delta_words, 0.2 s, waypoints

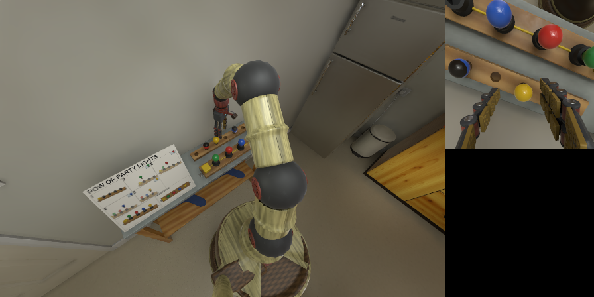R -5 760 649, 0 100 -1, -49 -1 -87, 64. Camera 923, 0 83 56, 100 0 0

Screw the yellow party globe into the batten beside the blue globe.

R left 17 down 7 away 5 tipaway 1 ccw 26
